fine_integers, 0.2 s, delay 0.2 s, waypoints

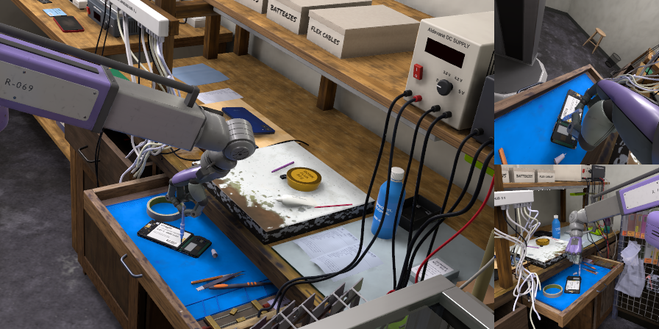R 452 340 93, 5 -13 -99, -91 40 -10, 0, tips 19 38 104, 19 55 103, 7 32 70, -8 29 64, -17 31 57. Camera 773 -899 934, -14 87 -48, 97 21 10
45185,33955,9328,16995,-26036,2097,0,1908,3840,10378,1946,5484,10260,703,3220,7014,-816,2869,6376,-1742,3091,5651

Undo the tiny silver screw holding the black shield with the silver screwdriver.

45227,33761,9328,3324,-30393,1614,0,2096,5630,9120,2226,4098,9286,697,3219,6999,-867,2911,6239,-1597,3092,5705
